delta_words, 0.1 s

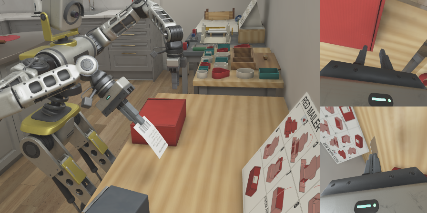R -79 378 771, 66 71 -24, -67 71 24, 0. L 42 424 1193, 0 100 0, 22 0 98, 36. Base. Camera 570, -2 40 92, 100 5 0

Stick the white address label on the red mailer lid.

R right 27 up 1 away 55 ccw 1 open 1 L right 0
